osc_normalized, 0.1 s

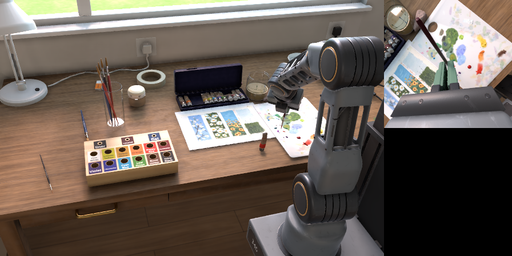R -54 -406 108, -40 -44 -81, -75 66 1, 4. Base. Camera 525 496 794, -23 -76 -61, -96 27 3

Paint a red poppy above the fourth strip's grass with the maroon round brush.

[0.100, -0.124, 0.002, 0.040, -0.028, -0.002, 1.00, 0.000, 0.000, 0.000]
